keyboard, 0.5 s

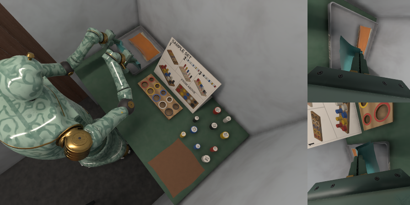R -134 991 646, 54 75 39, -60 67 -45, 2. L -254 990 797, 52 75 41, 61 -66 44, 2. Base. Camera 1164, -1 94 34, 100 1 0

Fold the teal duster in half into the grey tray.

R> z3 L> x2 B 17 50 0.2
